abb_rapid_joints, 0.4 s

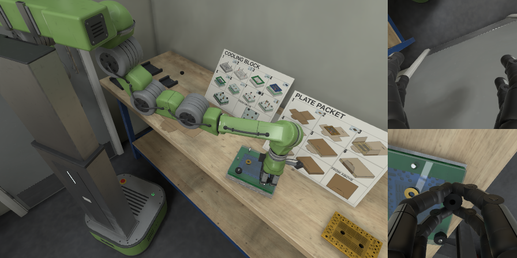R joints 89 31 44 24 137 123 -140, 91 -763 89, 0 0 -100, -99 -15 0, 0, tips 19 -6 146, 18 6 147, -18 7 146, -18 -6 146. L joints 80 0 -11 126 68 -157 -57, 133 488 -8, 0 0 -100, -70 71 0, 126, tips 18 74 147, 18 -74 147, -18 -74 147, -18 74 147. Torso joints 745. Base. Camera -447 -696 832, 64 28 -71, 41 -91 0
T_ROB_R: MoveAbsJ [88.9,31.0,44.1,23.8,137.3,122.8,-140.3], vmax, fine, tool0;
T_ROB_R: g_MoveTo 0.0;
T_ROB_R: Set_thumb [19.1,-6.0,146.0];
T_ROB_R: Set_index [18.4,5.5,146.8];
T_ROB_R: Set_middle [-18.4,7.0,145.6];
T_ROB_R: Set_ring [-18.4,-6.2,146.2];
T_ROB_L: MoveAbsJ [79.7,0.4,-10.7,126.3,67.7,-156.9,-57.2], vmax, fine, tool0;
T_ROB_L: g_MoveTo 126.1;
T_ROB_L: Set_thumb [18.4,74.0,146.6];
T_ROB_L: Set_index [18.4,-74.1,146.5];
T_ROB_L: Set_middle [-18.4,-74.1,146.5];
T_ROB_L: Set_ring [-18.4,74.1,146.5];
Set_torso [745.4];
Set_base [0.0,0.0,0.0];

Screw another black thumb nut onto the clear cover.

T_ROB_R: MoveAbsJ [88.9,31.1,42.9,24.2,138.1,121.4,-139.6], vmax, fine, tool0;
T_ROB_R: Set_thumb [18.8,2.9,142.0];
T_ROB_R: Set_index [18.4,-10.3,139.4];
T_ROB_R: Set_middle [-18.4,-5.4,139.8];
T_ROB_R: Set_ring [-18.4,8.5,139.3];
